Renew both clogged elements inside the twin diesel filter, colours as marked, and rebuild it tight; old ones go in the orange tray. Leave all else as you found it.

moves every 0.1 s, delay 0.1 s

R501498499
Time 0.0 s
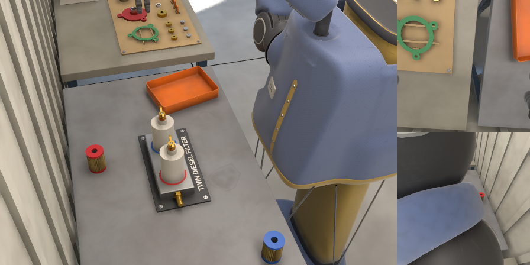C544 R445719659499600500526500403152t500408677i515590678m485590678e552614686

B499502500
B497507501
B495514503
B492521505
B489527506
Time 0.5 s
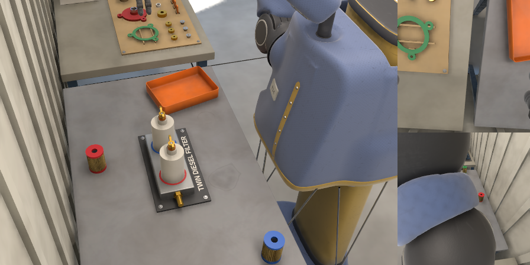C544 R448719653500600500527500404152t500408677i515590678m485590678e555614680

B487533507
R502499500 B485539508
B482545510
B480550511
B479554512
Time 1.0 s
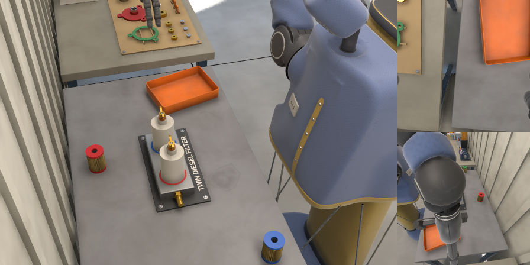C544 R457719632500600500530500404152t500408677i515590678m485590678e562614665

B477558512
B476562513
B475564514
B474565514
B473566514
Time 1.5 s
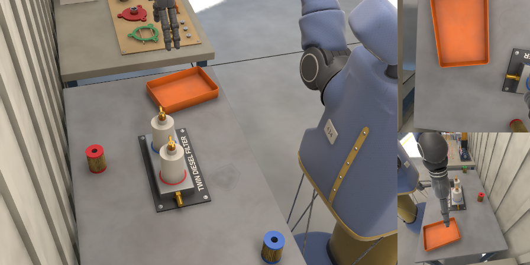C544 R474719596500600500534500406152t500408677i515590678m485590678e577614635

B474566514
B474566514
B474565514
B475563514
B476560513
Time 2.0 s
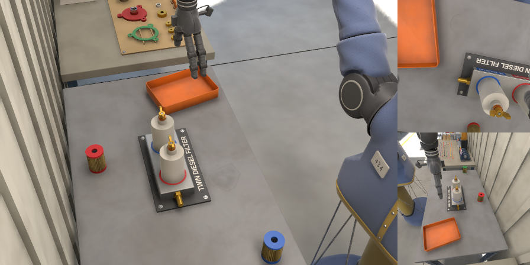C544 R495719559500600500539500408152t500408677i515590678m485590678e595614603

B478556512
B479553511
B481548510
B483543509
B485537508
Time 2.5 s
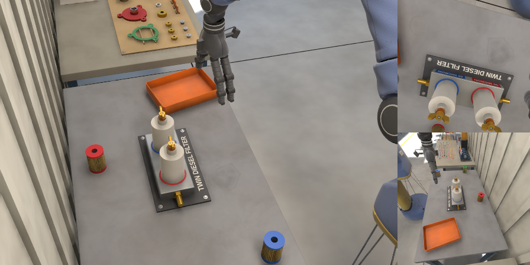C544 R513719530499600500543500410152t500408677i515590678m485590678e612614578

B488531507
B491525505
B493518504
B495511503
hold
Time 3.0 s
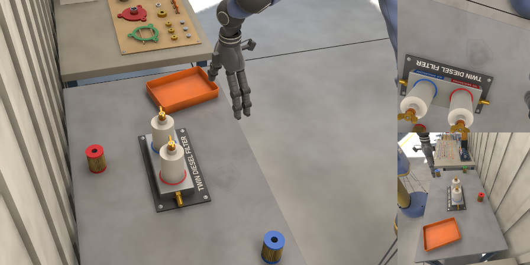C544 R522719515500600500545500411152t500408677i515590678m485590678e621614564

hold
hold
hold
hold
hold
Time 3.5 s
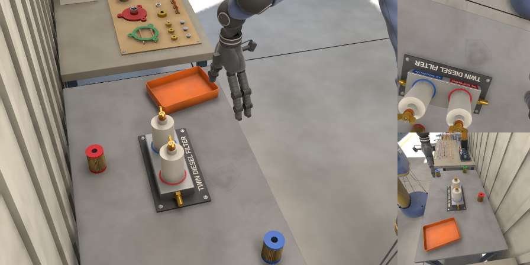C544 R523719515500600500545500411152t500408677i515590678m485590678e622614563

hold
hold
R501493499
R501486499t500504500i500496500m500496500
R499480497500497500500t500512500i500488500m500488500
R494479495500492500500
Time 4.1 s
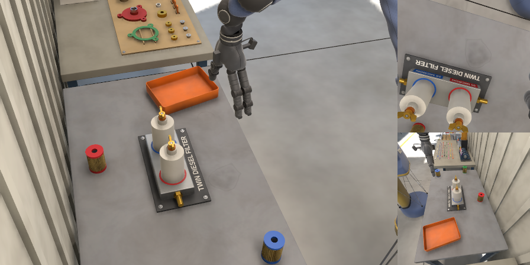C544 R523716515500600500545500411152t500409677i515589678m485589678e622613562

R487481492500487500500t500510499i500490499m500490499
R482485490500483500500t500508499i500490499m500490499
R479490489500480500500t500507500i500489500m500489500
R480494489500479500500t500506500i500488500m500488500
R480496489500480500500t500506500i500488500m500488500
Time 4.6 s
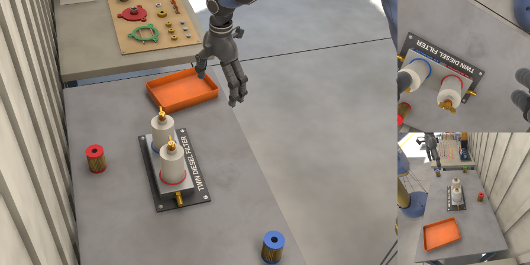C544 R515708511500600500567500426123t500425676i515571678m485571678e617606552

R480497489500480500500t500507500i500488500m500488500e478502490
R481499489499480501500t500508500i500488500m500488500e475509497
R480501490499480501500t500508500i500488500m500488500e477506494
R480501489500480501500t500509500i500488500m500488500e479501487
R480502488500480501500t500509500i500488500m500488500e477505490
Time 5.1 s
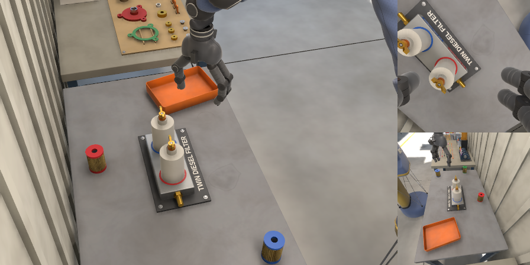C544 R502707506501600500590499457095t500436677i515553678m485553678e606605545

R480503488500480501500t500510500i500488500m500488500e474511496
R480506490499480500500t500509500i500488500m500488500e475509493
R480508490499481500500t500510500i500489500m500489500e478504487
R481509489500481501500t500512500i500495500m500495500e477509491
R481511488500480501500t500512500i500495500m500495500e474515497
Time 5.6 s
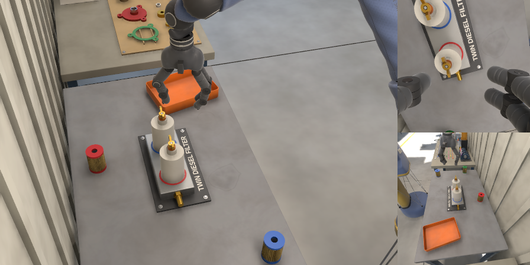C544 R489711500501600500600499498061t500451677i515535678m485535678e592608537

R481516490499481501500t500512500e475514496
R486520493500485501500t500502500e480511496
R492520495500490501500t500510498i500490498m500490498
R498516497t500502500i500499500m500499500
R501511499t500511498i500494499m500494499
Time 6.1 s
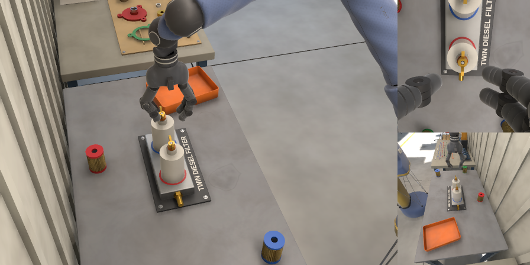C544 R481720496501600500597499524046t500462677i515530678m485530678e584612535

Rt500501501i500505501m500505501
R502500499
hold
hold
R501498500
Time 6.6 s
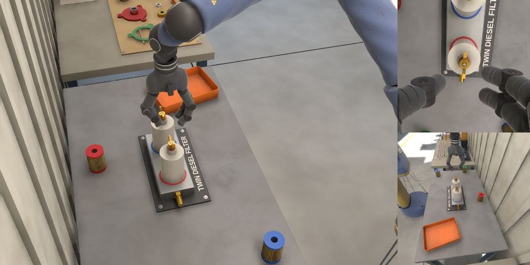C544 R481724495500600500597500525041t500468677i515531678m485531678e583613536

hold
R502497500
R503496499
hold
hold
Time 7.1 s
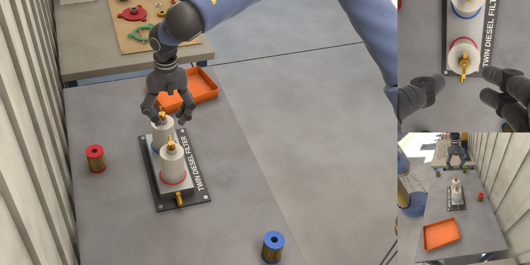C544 R481723495500600500597500525042t500467677i515532678m485532678e583613536

hold
R502505500
R503513500
R505523501
R505530501
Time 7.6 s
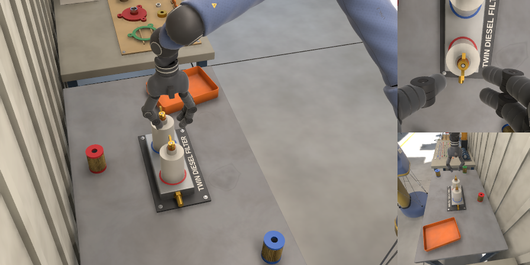C544 R482728495500600500597500525042t500467677i515532678m485532678e582615537

R506532500
R505529499
R504522498
R505514497
R512505490
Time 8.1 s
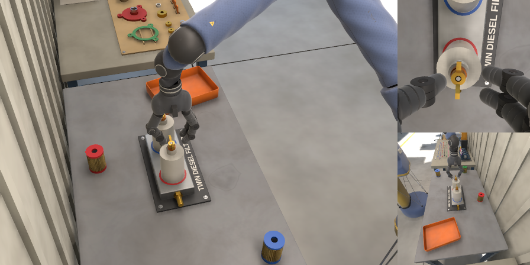C544 R483744495500600500597500525042t500467677i515532678m485532678e578622542

R521500485
R527497493
R529497507
R522498520t500503499
R509498527
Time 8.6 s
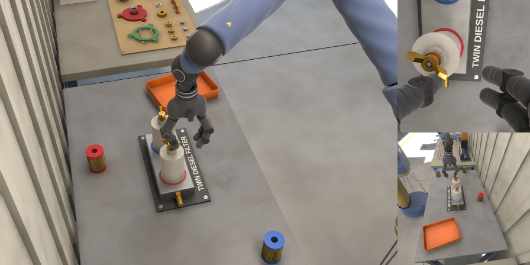C544 R495744494500600500597500525045t500464677i515532678m485532678e583622548

R493499527t500504499
R481499520
R474499506
R473498492
R481498479t500497501
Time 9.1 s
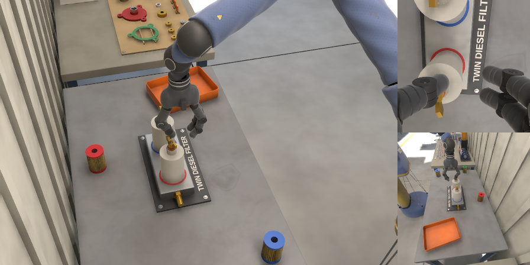C544 R487745503501600500597500525039t500471676i515532678m485532678e584624550

R494498472t500496501
R509497473t500495501
R522497479
R529497493
R530498507
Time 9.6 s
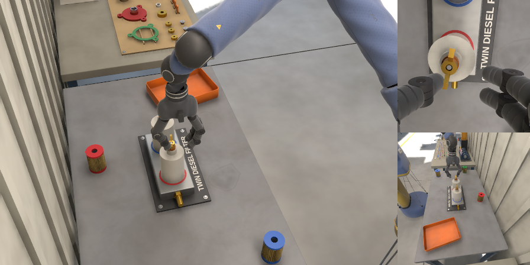C544 R490744492500600500597500525046t500463677i515532678m485532678e581622546

R521498519t500503499
R510498526t500504499
R494499527t500505499
R481499521
R474499507t500501500
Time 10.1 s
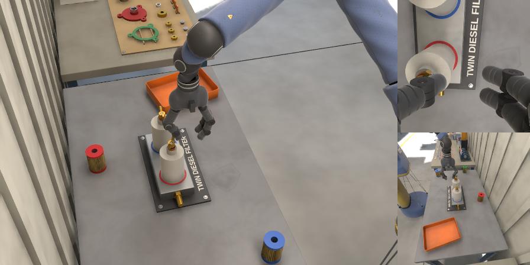C544 R493744502500600499597500525041t500468676i515532678m485532678e587624553

R473499493
R481498480t500498501
R493498472t500497501
R508497472t500496501
R521497479
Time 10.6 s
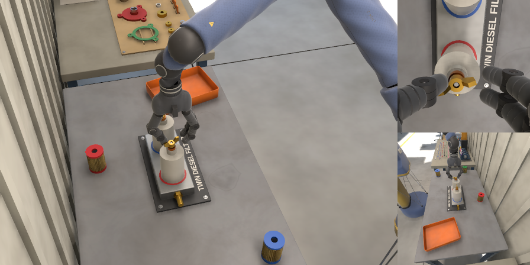C544 R484744495500600500597499525041t500468676i515532678m485532678e578623544

R529497492t500498501
R530498506
R522498519t500503500
R511499527
R495499527t500505499
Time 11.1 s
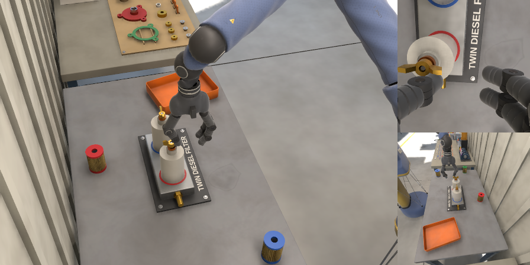C544 R496744496500600500597501525045t500464678i515532678m485532678e585623550

R482498521t500503499
R474499507t500501499
R472499493
R480498480t500498500
R492498473t500496501
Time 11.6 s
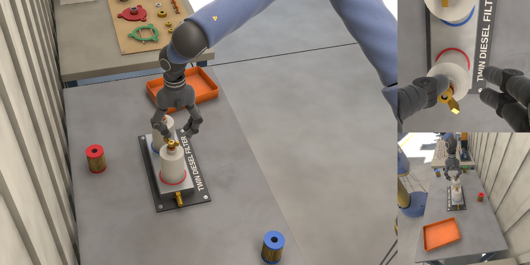C544 R484744501501600500597499525038t500471676i515532678m485532678e581623548

R508497473t500496501
R521497478t500496501
R529497491e509505516
R530498505
R522499518
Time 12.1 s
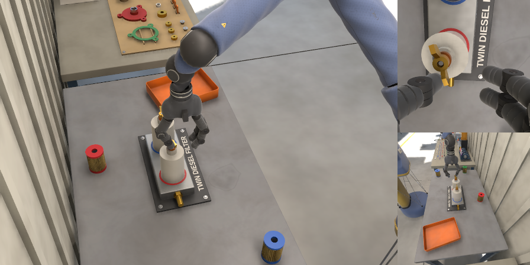C544 R493743492500600500597500525046t500463677i515532678m485532678e583623549

R511499527t500504499
R495498527t500505499
R482498522
R474499508t500501500
R473499494
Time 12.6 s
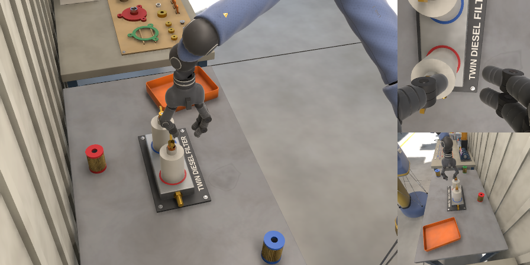C544 R491743504500600499597500525040t500470676i515532678m485532678e586624553

R481499481t500498501
R492498473t500497501
R507497472t500496501
R517497477t500503500i500496500m500496500
R509499491t500501500i500498500m500498500
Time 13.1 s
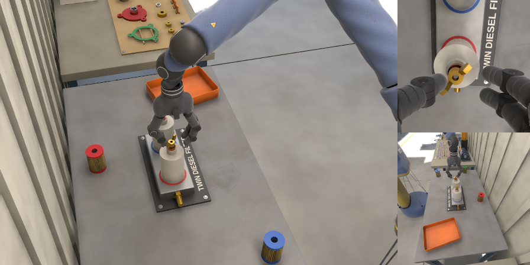C544 R485744493500600500597500525043t500466677i515532678m485532678e578623544

R494501505t500506498i500497499m500497499
R487503510t500509497i500495498m500495498
R487503509t500515495i500489497m500489497
R494500505t500513497
Rt500500503i500499502m500499502
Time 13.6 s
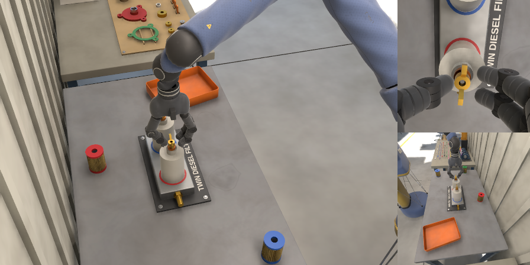C544 R481745495500600500597500525022t500479673i515523676m485523676e576624543

Rt500492504i500500503m500500503
Rt500497501i500503501m500503501
R501499500t500504499i500497499m500497499
Rt500507498i500496498m500496498
Rt500500501i500498501m500498501
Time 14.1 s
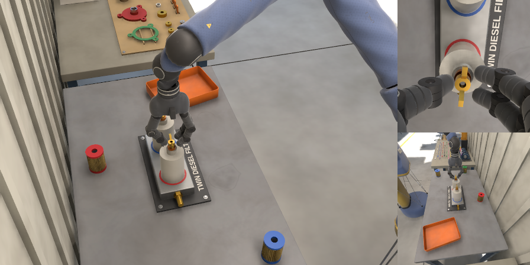C544 R481745495500600500597500525021t500478675i515521677m485521677e576624543

Rt500496501i500498501m500498501
Ri500498501m500498501
Ri500496501m500496501
Ri500496500m500496500
Ri500495500m500495500
